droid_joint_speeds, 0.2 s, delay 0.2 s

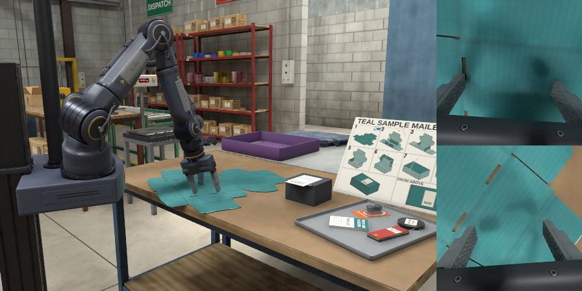R joints -33 53 -30 119 -27 1 -2, 444 -133 43, 28 -1 -96, 65 -73 20, 83. L joints -17 59 -9 95 -22 32 32, 481 93 20, 0 0 -100, 1 -100 0, 109. Torso joints 564. Base. Camera 21 -1326 443, 36 91 -19, 93 -37 -2

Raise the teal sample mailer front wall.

[-0.48, 0.14, -0.16, 0.23, -0.13, -0.19, -0.17, 0.14, 0.00, 0.00, 0.00, -0.01, 0.00, 0.00, 0.00, 0.01, -0.002, 0.000, 0.000, 0.00]
